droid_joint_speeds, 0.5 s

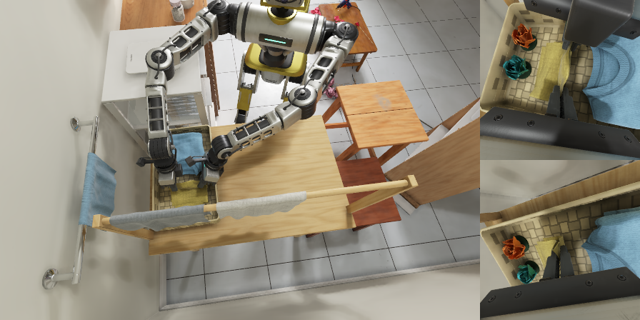R joints 91 28 -104 52 -83 63 -88, 651 -236 41, 29 7 -95, -89 -36 -29, 4. L joints 87 -13 -104 39 90 -48 -17, 614 -145 43, 41 -34 -84, -89 -36 -29, 4. Torso joints 283. Base. Camera 829 60 885, -38 -10 -92, -26 97 0

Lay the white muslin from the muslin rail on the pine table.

[0.04, 0.08, -0.01, 0.14, -0.02, 0.01, 0.06, 0.74, 0.05, 0.04, -0.01, 0.13, -0.04, -0.01, 0.12, 0.75, 0.000, 0.000, 0.000, 0.000]
